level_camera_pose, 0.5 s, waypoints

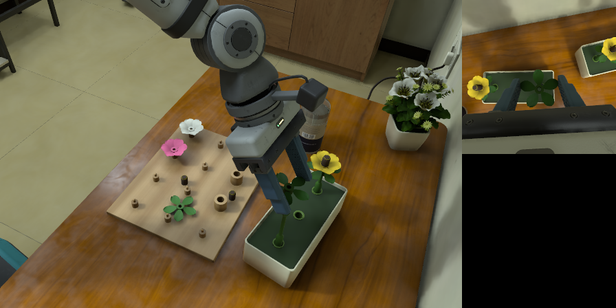R 103 439 361, 43 86 -27, -53 0 -85, 59. Camera 631, 3 72 69, 100 -4 0
R526610340543586473447500415059

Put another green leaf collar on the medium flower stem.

R526611339543586472447500415056
